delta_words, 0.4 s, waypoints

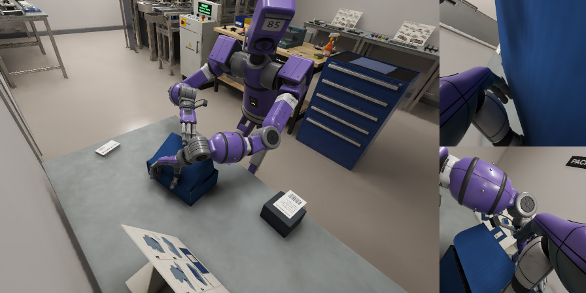R -63 569 709, 6 86 -50, 11 -50 -86, 96, tips 15 -13 122, 21 106 124, 4 106 126, -13 107 122. L -152 668 577, -27 90 -35, 81 2 -59, 67, tips 15 -5 124, 21 -88 125, 4 -88 125, -12 -88 122. Base. Camera 739, 6 63 77, 100 -10 0

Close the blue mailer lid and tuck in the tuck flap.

R left 13 down 16 near 13 tipnear 4t499504501i500500500m500500500r500499500 L left 1 away 1 cw 1 open 1t500500500i500499500m500500500r500500500
